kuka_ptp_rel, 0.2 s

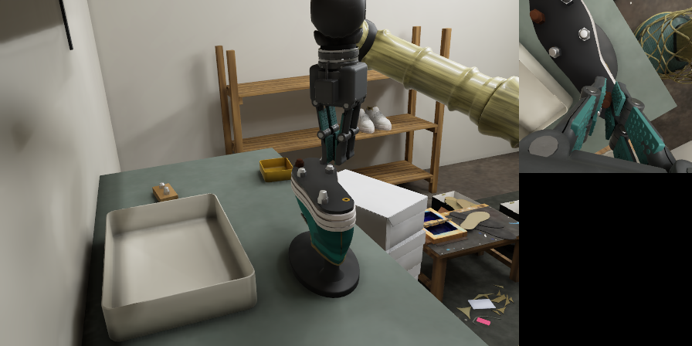R joints 114 42 97 123 -62 -100 -154, 523 -79 261, 0 -1 -100, -85 53 0, 12. Torso joints 515. Base. Camera 580 648 517, 10 -92 -37, -99 -8 -7

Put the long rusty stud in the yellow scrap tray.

PTP_REL {A1 -0.17, A2 5.10, A3 -0.37, A4 -0.31, A5 -0.92, A6 -1.97, A7 -2.75}
GRIP(9.1)
